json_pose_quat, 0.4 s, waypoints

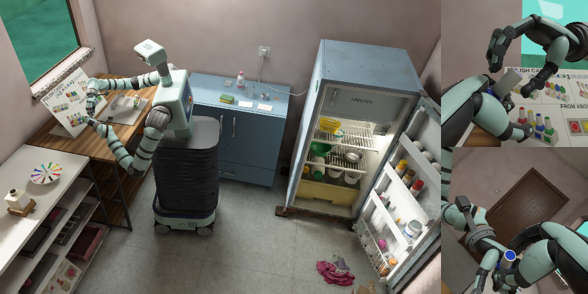R 514 45 981, -9 60 -80, -5 80 60, 33, tips 11 17 104, 20 63 105, 5 62 105. L 545 28 929, 39 -81 -45, -86 -13 -50, 2, tips 13 -14 104, 19 -29 59, 5 -29 58. Base. Camera -283 1532 2125, 2 -74 -67, -100 -6 3
{"right": {"position": [0.514, 0.045, 0.981], "rotation": [0.034, 0.036, -0.947, -0.317], "gripper": 0.033, "thumb": [0.011, 0.017, 0.104], "index": [0.020, 0.063, 0.105], "middle": [0.005, 0.062, 0.105]}, "left": {"position": [0.545, 0.028, 0.929], "rotation": [0.138, 0.557, -0.644, 0.506], "gripper": 0.002, "thumb": [0.013, -0.014, 0.104], "index": [0.019, -0.029, 0.059], "middle": [0.005, -0.029, 0.058]}, "base": [0.000, 0.000, 0.000]}

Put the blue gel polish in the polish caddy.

{"right": {"position": [0.516, 0.046, 0.979], "rotation": [0.253, 0.033, -0.902, -0.348], "thumb": [0.012, 0.017, 0.104], "middle": [0.004, 0.062, 0.105]}, "left": {"gripper": 0.004, "index": [0.019, -0.028, 0.059], "middle": [0.005, -0.032, 0.053]}}
